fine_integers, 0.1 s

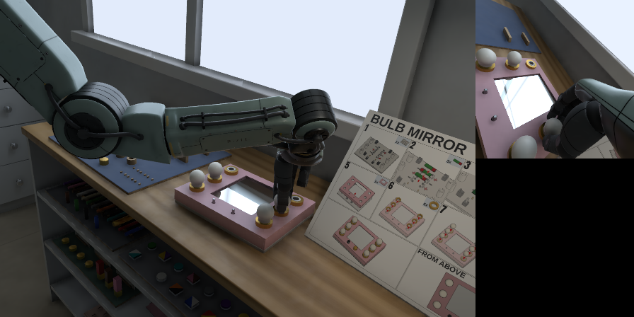R 601 -329 71, -1 0 -100, 83 56 -1, 25, tips 19 32 149, 31 77 150, 8 77 150, -13 50 70. Base. Camera -21 -716 498, 69 58 -43, 67 -74 9
60140,-32929,7139,-14768,-27630,86,2547,1936,3207,14858,3070,7653,15000,785,7677,15000,-1344,4968,7046,0,0,0

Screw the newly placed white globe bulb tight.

60065,-32917,7229,-18953,-25038,16,1022,2085,4686,14541,2964,6850,14799,745,6995,14716,-1344,5047,6841,-1,3,0
